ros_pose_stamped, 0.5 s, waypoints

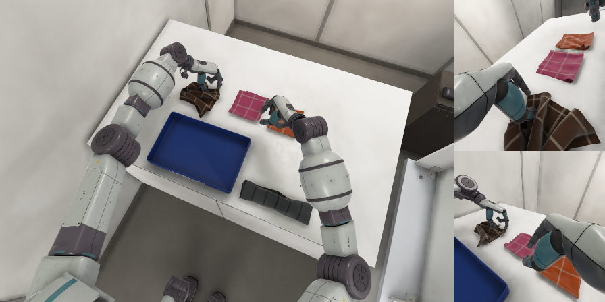R 900 42 934, -13 53 -84, 92 37 10, 11, tips 22 36 153, 23 81 155, 9 54 93. L 989 333 833, -15 -21 -97, -81 59 0, 22, tips 21 -28 153, 22 -88 155, 9 -54 92. Base. Camera 404 -83 1847, 30 20 -93, 45 -89 -4
right_pose: {position: {x: 0.9005, y: 0.0417, z: 0.9340}, orientation: {x: -0.526, y: -0.803, z: -0.193, w: 0.205}}
right_gripper: {position: 0.0113}
right_thumb: {thumb_x: 0.0216, thumb_y: 0.0357, thumb_z: 0.1535}
right_index: {index_x: 0.0232, index_y: 0.0808, index_z: 0.1553}
right_middle: {middle_x: 0.0087, middle_y: 0.0541, middle_z: 0.0926}
left_pose: {position: {x: 0.9889, y: 0.3327, z: 0.8332}, orientation: {x: 0.449, y: -0.884, z: 0.058, w: 0.115}}
left_gripper: {position: 0.0225}
left_thumb: {thumb_x: 0.0210, thumb_y: -0.0283, thumb_z: 0.1530}
left_index: {index_x: 0.0221, index_y: -0.0879, index_z: 0.1549}
left_middle: {middle_x: 0.0089, middle_y: -0.0544, middle_z: 0.0924}
base: {forward: 0.0000, left: 0.0000, turn_left: 0.000}

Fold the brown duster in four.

right_pose: {position: {x: 0.9004, y: 0.0417, z: 0.9342}, orientation: {x: -0.526, y: -0.803, z: -0.193, w: 0.205}}
right_gripper: {position: 0.0112}
right_thumb: {thumb_x: 0.0216, thumb_y: 0.0351, thumb_z: 0.1533}
right_index: {index_x: 0.0232, index_y: 0.0810, index_z: 0.1551}
right_middle: {middle_x: 0.0086, middle_y: 0.0543, middle_z: 0.0924}
left_pose: {position: {x: 0.9886, y: 0.3334, z: 0.8217}, orientation: {x: 0.449, y: -0.884, z: 0.057, w: 0.115}}
left_gripper: {position: 0.0232}
left_thumb: {thumb_x: 0.0212, thumb_y: -0.0280, thumb_z: 0.1531}
left_index: {index_x: 0.0220, index_y: -0.0881, index_z: 0.1549}
left_middle: {middle_x: 0.0089, middle_y: -0.0545, middle_z: 0.0924}
base: {forward: -0.0001, left: -0.0002, turn_left: 0.000}
